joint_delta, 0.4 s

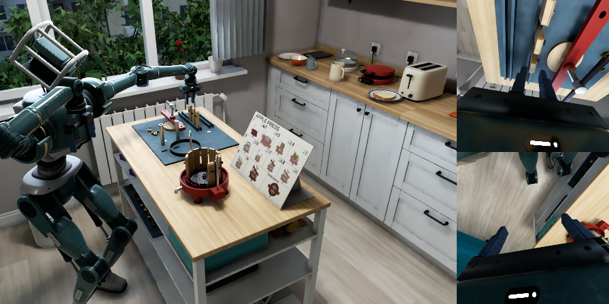R joints 127 48 -82 131 -47 99 -92, 249 -151 360, -1 0 -100, -1 100 0, 110. L joints 103 79 -114 35 -90 86 -89, 296 782 158, -13 12 -98, -70 -72 0, 25. Torso joints 377. Base. Camera 1092 -1186 1000, -24 84 -49, 96 27 -1

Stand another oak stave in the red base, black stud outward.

L464494499490528477502500
